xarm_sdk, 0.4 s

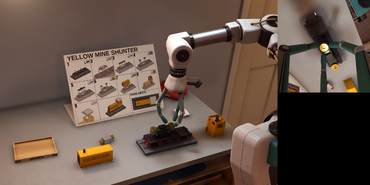R 484 -19 104, 0 0 -100, -39 92 0, 30, tips 0 -22 200, 18 10 200, -19 11 199. Camera -419 768 878, 72 -50 -48, -54 -84 5
arm.set_servo_cartesian([484.4, -19.1, 103.5, -179.9, 0.1, -156.8])
arm.set_gripper_position(146)
arm.move_thumb(0.0, -21.5, 199.6)
arm.move_index(18.4, 10.3, 199.6)
arm.move_middle(-18.7, 10.6, 199.4)

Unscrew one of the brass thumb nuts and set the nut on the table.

arm.set_servo_cartesian([484.6, -18.6, 95.3, -179.9, 0.1, -185.6])
arm.set_gripper_position(147)
arm.move_thumb(0.0, -21.1, 199.4)
arm.move_index(18.7, 10.4, 199.7)
arm.move_middle(-18.9, 10.6, 199.3)
